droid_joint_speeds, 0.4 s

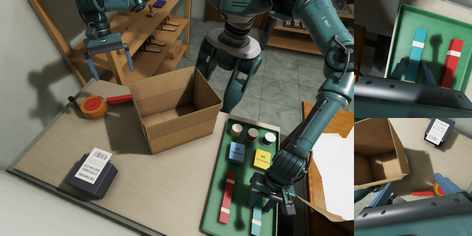R joints 73 18 -51 62 71 -89 -30, 628 -97 276, 18 36 -91, 90 -44 0, 110. L joints 76 51 -115 50 97 -39 27, 572 524 36, 32 14 -94, 40 -91 0, 40. Torso joints 471. Base. Camera 833 405 682, -42 -41 -81, -69 73 -1

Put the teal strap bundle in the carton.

[0.00, 0.00, 0.00, 0.00, 0.00, 0.00, 0.00, 0.00, 0.00, 0.00, 0.01, 0.00, 0.01, 0.00, -0.01, 0.70, 0.000, 0.000, 0.000, 0.000]
